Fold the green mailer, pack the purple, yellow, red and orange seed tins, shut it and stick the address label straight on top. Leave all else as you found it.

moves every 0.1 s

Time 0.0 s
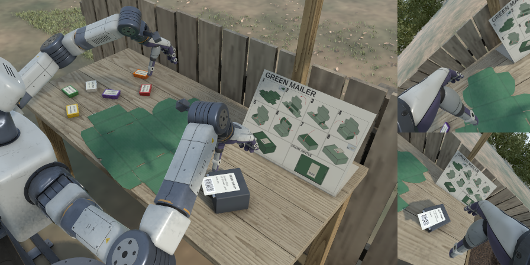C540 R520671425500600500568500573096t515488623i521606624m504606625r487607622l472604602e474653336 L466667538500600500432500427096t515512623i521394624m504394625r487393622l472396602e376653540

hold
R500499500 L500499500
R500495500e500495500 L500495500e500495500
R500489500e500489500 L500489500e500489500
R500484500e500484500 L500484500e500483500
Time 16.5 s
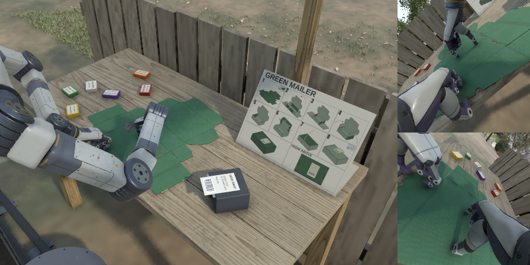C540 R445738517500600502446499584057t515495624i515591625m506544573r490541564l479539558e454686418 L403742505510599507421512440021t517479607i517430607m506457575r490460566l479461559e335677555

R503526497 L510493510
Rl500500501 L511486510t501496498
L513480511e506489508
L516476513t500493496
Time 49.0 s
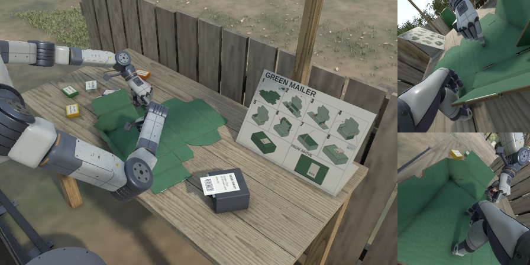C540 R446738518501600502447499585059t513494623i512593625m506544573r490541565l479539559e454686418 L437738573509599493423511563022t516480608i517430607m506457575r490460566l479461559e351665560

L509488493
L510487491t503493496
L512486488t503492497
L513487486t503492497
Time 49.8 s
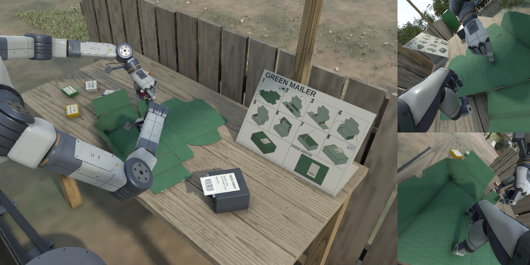C540 R446738518501600502447499585059t513495623i512593624m506544573r490541564l479539559e454686418 L444725563510599492424512563014t518472602i517430607m506457575r490460566l479461559e349660563

L520503477496500496500
L520506477495500494500t500502504
L519511478494500493500t499504504
L519514480493500493500t499505504
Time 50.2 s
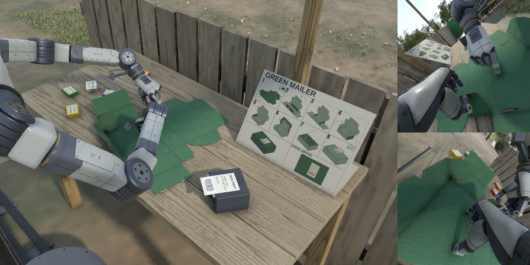C540 R446738518501600502447499585059t513495623i512593624m506544573r490541565l479539559e454686418 L452726553518597486425522562014t518472605i517430607m506457575r490460566l479461559e352664560

L517519483493500493500t499505503
L515523485495500494500
L511527489497500496500t499503501
L507524495
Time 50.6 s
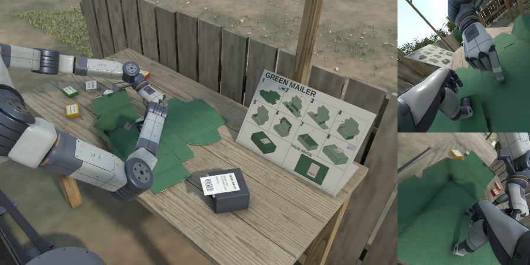C540 R446738518501600502447499585059t513495623i512593624m506544573r490541565l479539559e454686418 L457733545526594479428533561019t517477608i517430607m506457575r490460566l479461559e356672554

L499507506
L493485516501500503500
L489474522505499507500
L490472520508500511500t500499499
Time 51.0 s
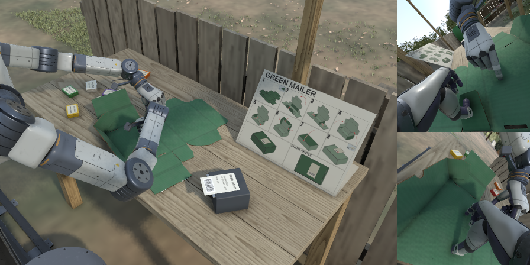C540 R446738518501600502447499585059t513494623i512593624m506544573r490541565l479539559e454686418 L454730550522596482426528561020t517478608i517430607m506457575r490460566l479461559e353668557

L494469515509500512500
L498469510509500512500
L500480506506500508500t500499499
L501495504502500504500
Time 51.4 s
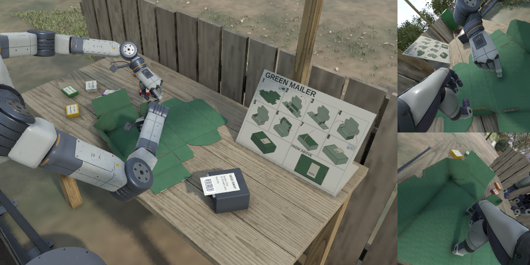C540 R446738518501600502447499585059t513494623i512593624m506544573r490541565l479539559e454686418 L451717554508600495423509564019t517477607i517430607m506457575r490460566l479461559e353656564

L502503503
hold
hold
hold
